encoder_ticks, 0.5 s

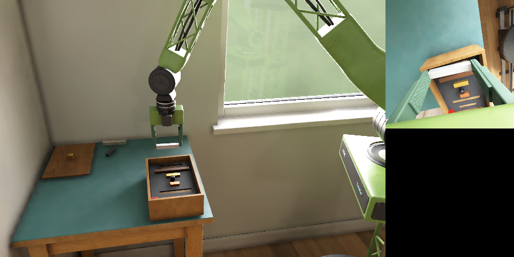R joints -1 40 114 -1 25 73, 783 11 130, 1 -1 -100, -95 -31 0, 79. Torso joints 669. Base. Camera 494 939 681, 19 -87 -45, -98 -21 0
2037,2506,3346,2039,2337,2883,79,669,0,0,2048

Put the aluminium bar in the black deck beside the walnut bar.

2017,2542,3375,2043,2277,2865,69,669,0,0,2048
